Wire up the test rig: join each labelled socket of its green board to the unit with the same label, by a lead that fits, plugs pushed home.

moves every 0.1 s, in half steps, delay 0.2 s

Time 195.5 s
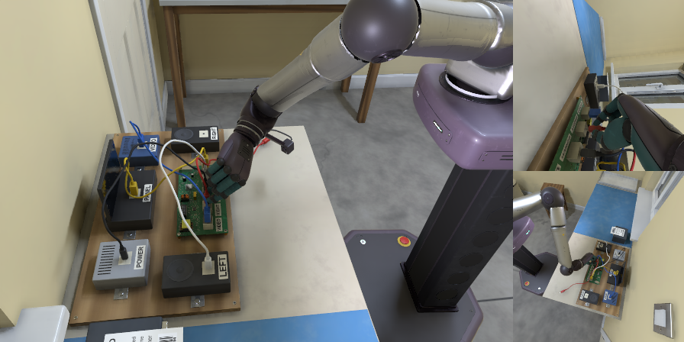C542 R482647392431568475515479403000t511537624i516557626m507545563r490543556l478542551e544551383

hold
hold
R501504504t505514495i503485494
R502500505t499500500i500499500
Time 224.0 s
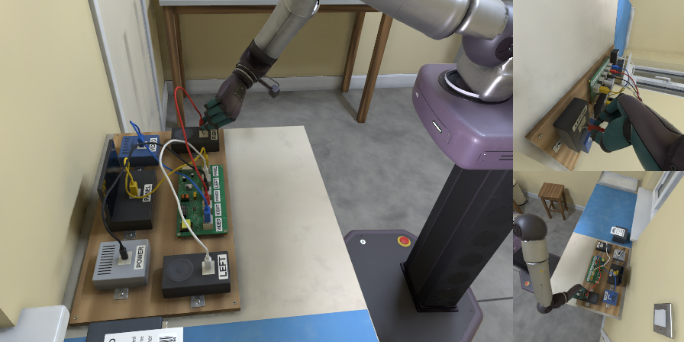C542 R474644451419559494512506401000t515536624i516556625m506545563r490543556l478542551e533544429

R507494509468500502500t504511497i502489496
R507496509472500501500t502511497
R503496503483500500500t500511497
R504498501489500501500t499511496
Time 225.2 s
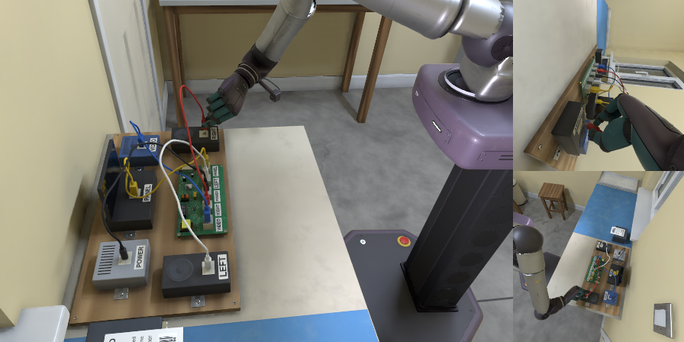C542 R475643452419556483512486402001t519535624i516556625m506545563r490543556l478542551e533547438

R501496496530500504500
R502500501520500503500
R500500500
Rt499512496
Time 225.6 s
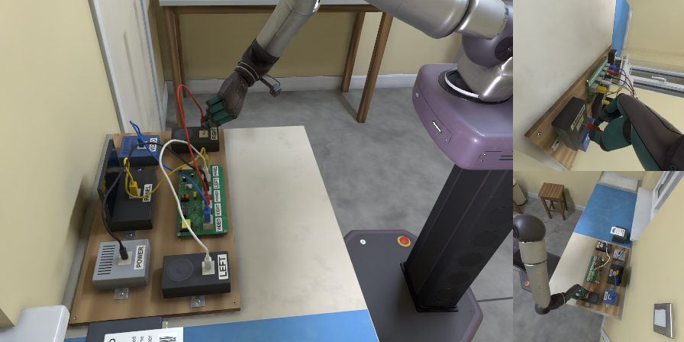C542 R475643452418557494512506401001t518535625i516556625m506545563r490543556l478542551e534543429

hold
hold
hold
hold
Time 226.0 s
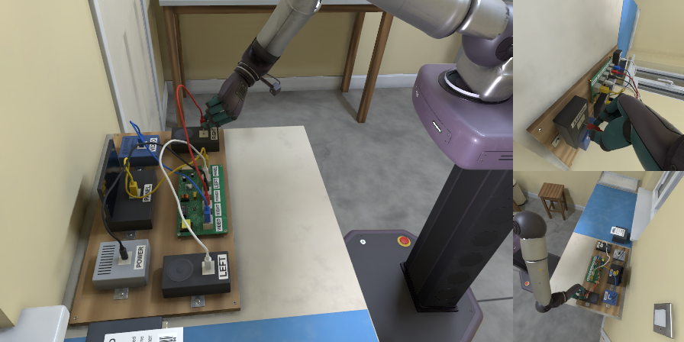C542 R474643452417556496512511401001t518535624i516557625m506545563r490543556l478542551e534542428

R504500499
R507502498
hold
R504502499
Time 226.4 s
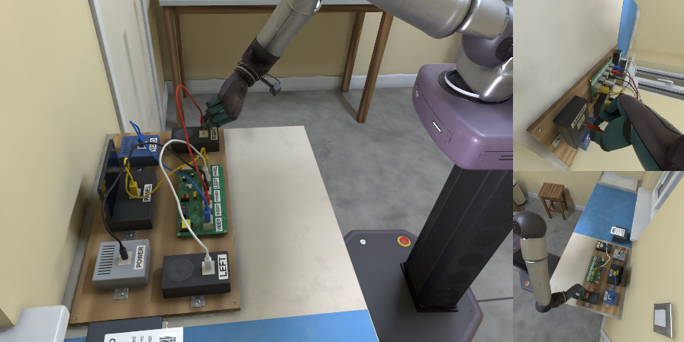C542 R475643452417556496512511401001t517535624i516557625m506545563r490543556l478542551e534542428

hold
hold
hold
R501500498
R499500497
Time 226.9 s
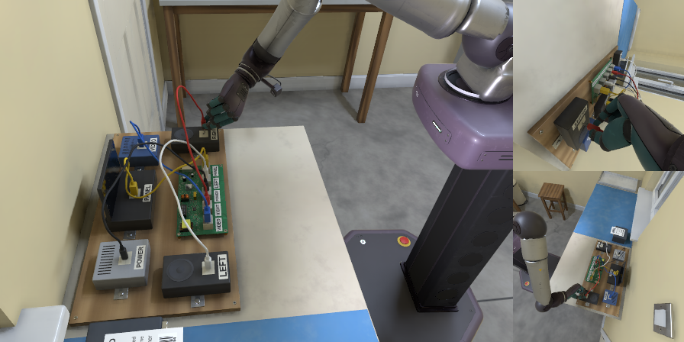C542 R475643452417556496512511401001t517535624i516557625m506545563r490543556l478542551e534542427

R499502497
R499500497t499512496i502488496
R499500497
R498500499
R500502500
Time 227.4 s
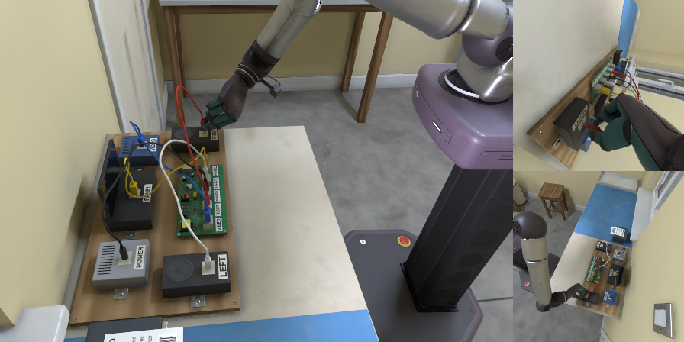C542 R475644451418556496512511401001t517535624i516557626m506545563r490543556l478542551e534543427

hold
hold
Rt501512496i502486494
Rt502515495i503483493
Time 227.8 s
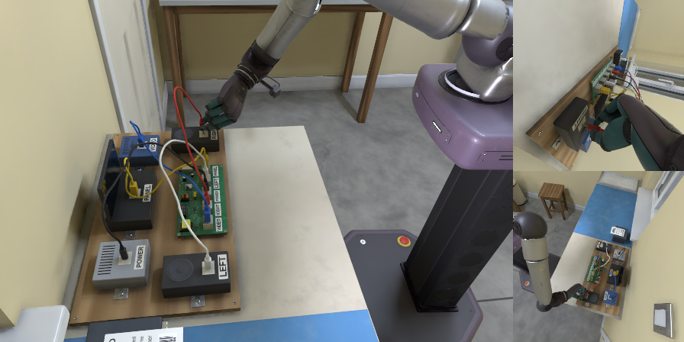C542 R474644451417556496512511401001t515535624i516557626m506545563r490543556l478542551e534543427

Rt502518494i503481492
Rt503521492i504479491
Rt503523490i504477489
Rt503520492i504479491
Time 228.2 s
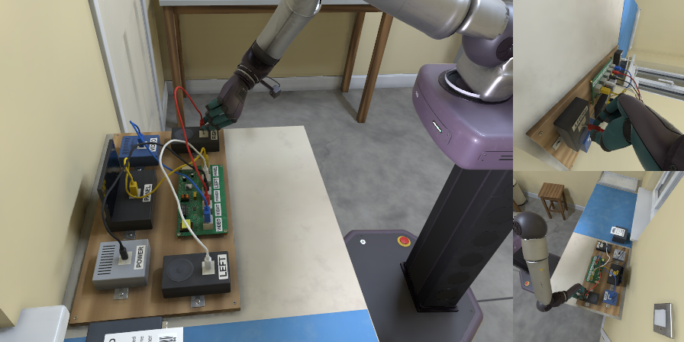C542 R474644451417556496512511401000t515535624i516557625m506545563r490543556l478542551e534543427

Rt503522491i504477489
R502500501498500499500t504525490i505474488
R501500503494500500500
R502500505490500499500i504474487
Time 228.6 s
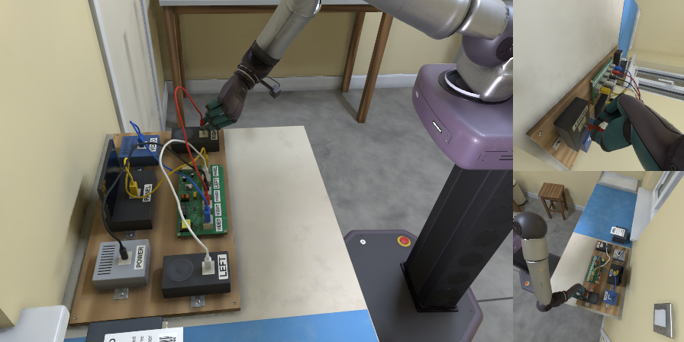C542 R474644451417556496512511401000t515536624i517557625m506545563r490543556l478542551e534543427

R502498505485500499500
R503498503484500499500
R503498503482500498500
R503498503484500499500t503518493i504481492
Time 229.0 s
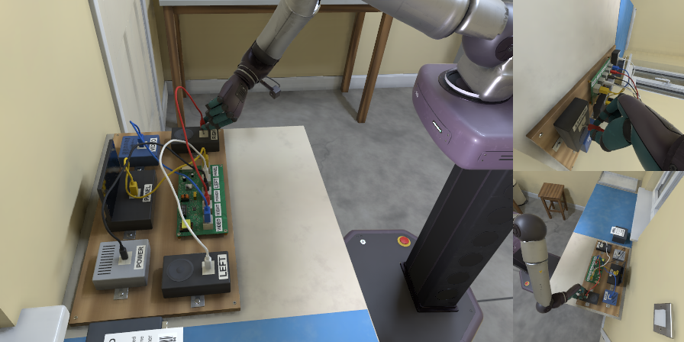C542 R474644451418557493512506401000t515536624i516556625m506545563r490543556l478542551e534544430

R501498504484500499500t502511497i502489496
R501500504486500497500i499488495
R501502504490500499500t502513495i495484493
R501500503494500500500t504513496i500488495
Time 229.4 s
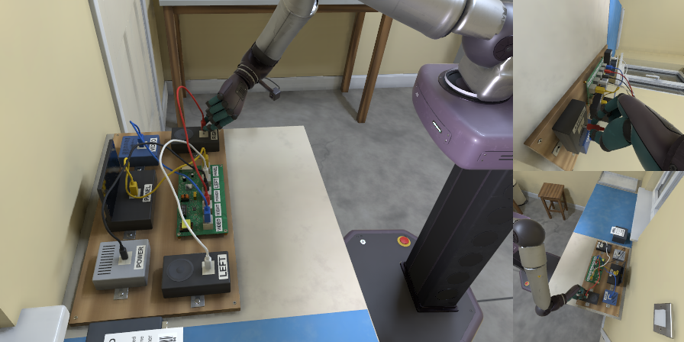C542 R475644451418556488512496401000t516536624i524556626m506545563r490543556l478542551e533545434

Rt504513496i502489496
hold
hold
R503500499502500501500
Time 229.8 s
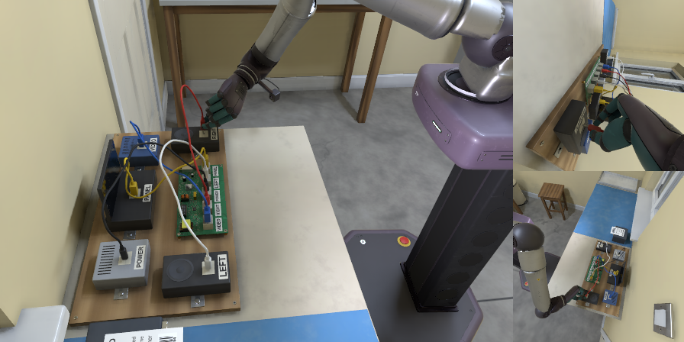C542 R475644452419556485512491401001t516534624i516556625m506545563r490543556l478542551e533547436

R503502499504500501500
R503504497506500500500e497504484
R503504497506500500500
R503504497506500500500t504516495i502487495
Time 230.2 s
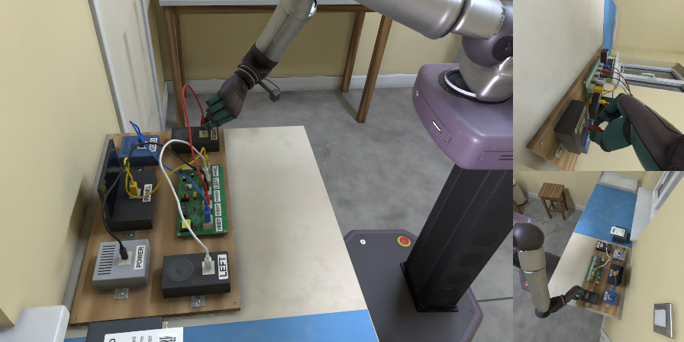C542 R475644452419556486512492401001t516534624i516556625m506545563r490543556l478542551e533547436

R503506499506500500500t505518494i503484494
R503506499t504516494i502486495
Rt505518494i503484494
R503504499t505520492i503481492
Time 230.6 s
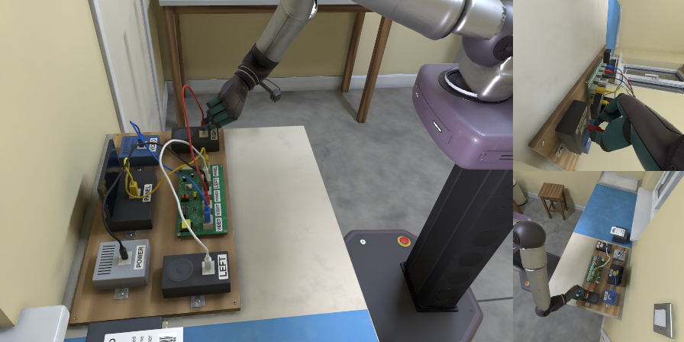C542 R475645452419557488512496401001t515535624i516556625m506545563r490543556l478542551e533547433

Rt506522491i504478490
Rt506524490i504475488
Rt506525489i504474487
hold
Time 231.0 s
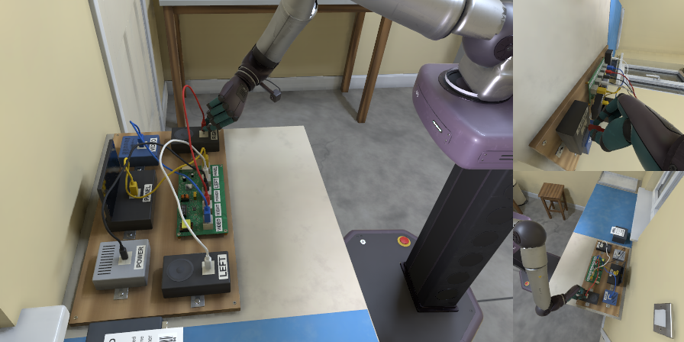C542 R475645452418557488512497401000t515536624i517557626m506545563r490543556l478542551e533547433

Ri505475488
hold
hold
R502504501498500499500
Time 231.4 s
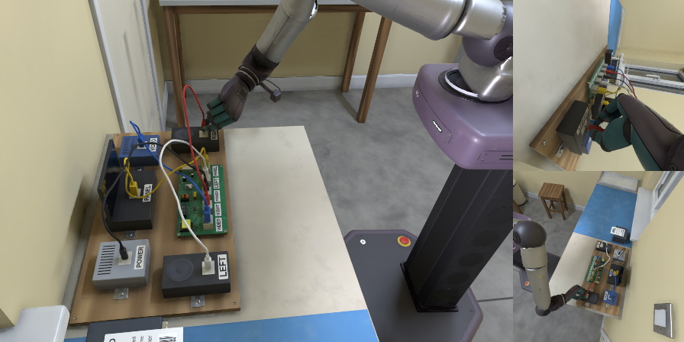C542 R475646452418557488512497401000t515536624i516557625m506545563r490543556l478542551e533547433

R501506503494500500500t507524490i505476489
R501508504492500499500
R501510504490500499500
R501510504492498499500
R503512503494500500500
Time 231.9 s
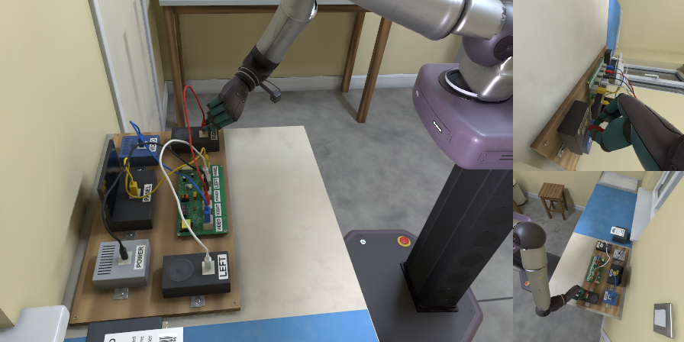C542 R475646452419557487512494401000t516536624i516557625m506545563r490543556l478542551e532548434

R501510503496500499500
R502510501
hold
hold
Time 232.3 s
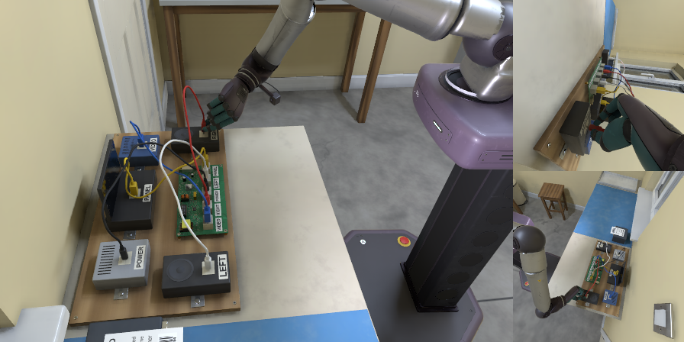C542 R475647452418556485512490401000t515536624i516557625m506545563r490543556l478542551e532550437

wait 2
R502504501t506516495i503484494
R502500501t501504499i500496499
R502498501t500498500i500501500
R501498503501500496500t500497500i499503500
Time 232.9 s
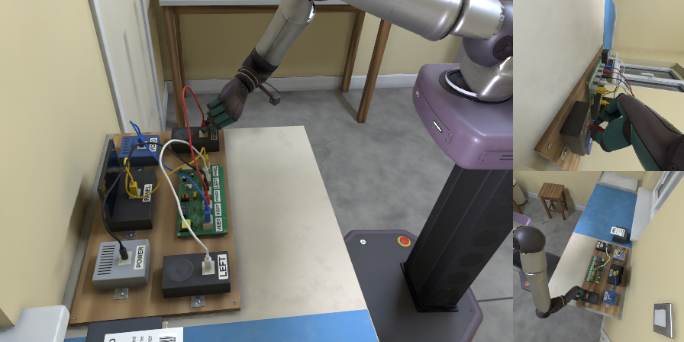C542 R475647452419556484512490401000t514536624i516557626m506545563r490543556l478542551e532550437

R497492501504498482500t501495500i500505499m500500501r500499501l500500501
R494484500506496464500t501495500i499505499m500498504r500498504l500498504
R489478496511496444500t501497500m500499507r500499503l500499503
R485474495515496433500m500499505r500499506l501498505
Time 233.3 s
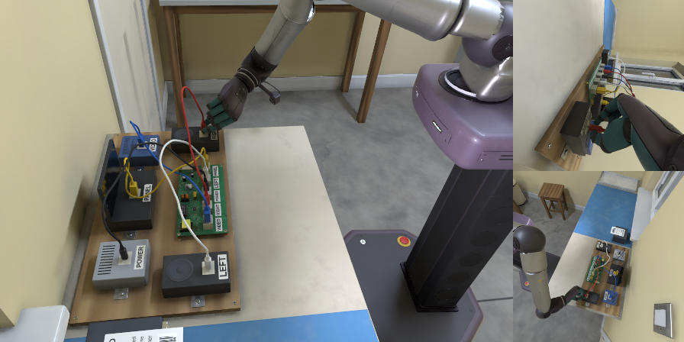C542 R475647452421559485512490401005t514533624i515561626m506545563r490543556l478542551e532549436

R485476495515496433500l501500503
R487480495515496439500i500499500m500500502r500499502l500500503
R492486497510498459500m500500502r500500502l500500502
Rm500500502r500500502
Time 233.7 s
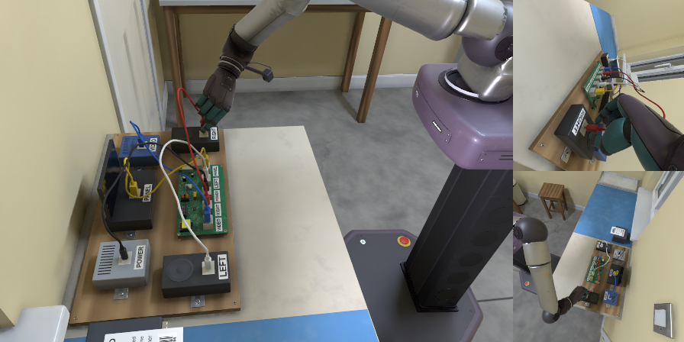C542 R474644452445583487512493401009t515530624i515565625m506543569r490541562l478540556e533546429

Rm500500502
Rm500500502r500500502l501500501
Rm500500502
Rm500500502
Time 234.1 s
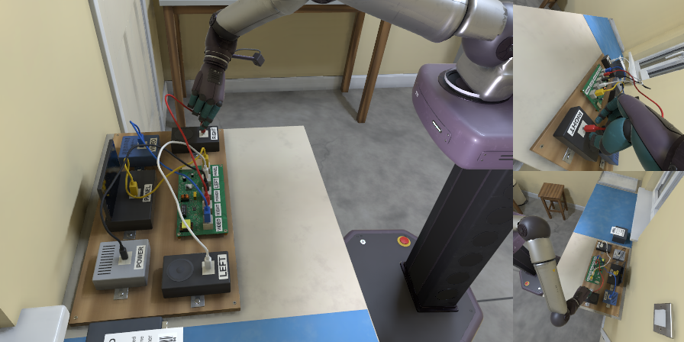C542 R473643451461592491512495401009t515530624i515564625m506543571r490541564l478540558e532547427

Rt500503500i500496500m500501502r500499501l500499501
hold
R499498502t500503500i501496500
Rt500503500i501496500
Ri501496500
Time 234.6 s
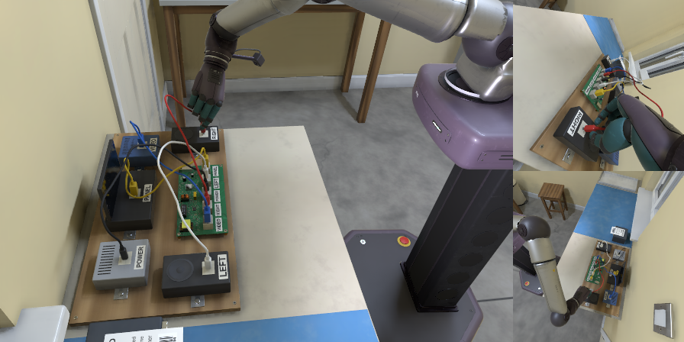C542 R473643451461592491512495401005t515532624i515561625m507543574r490540566l479539560e532547427

Rt500503500i500496500
Rt500501500i500498500
Rt501512497i502487496m500500498r500501498l500501498
Rt502523492i504477490m500500497r500500497l501500497
Rt503528488i505472486m500500497
